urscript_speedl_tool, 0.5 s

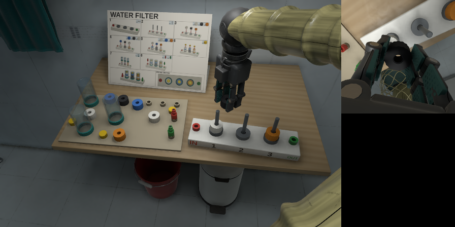R 138 541 576, -1 100 0, 54 1 -84, 37. Base. Camera 722, -4 72 70, 100 6 0

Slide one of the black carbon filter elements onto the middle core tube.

speedl(in_tool([0.075, 0.088, 0.027, -0.01, 0.00, -0.13]), a=5)
rq_move(174)
set_base([0.000, 0.000, 0.000])
